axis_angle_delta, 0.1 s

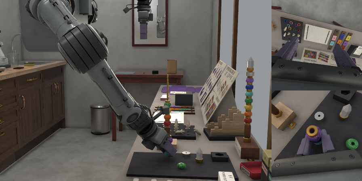R 420 -141 842, 52 49 -70, 69 -73 0, 27. L 295 445 1233, 0 0 -100, 0 100 0, 94. Base. Camera 409 -1334 1242, -9 98 -15, 100 9 0

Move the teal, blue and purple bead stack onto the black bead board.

right position: 0.0 0.0 -0.9; rotation: 0.79 -0.28 0.55 0.1; gripper: 0.0
left position: 0.0 0.0 0.0
base: 0.0 0.0 0.0
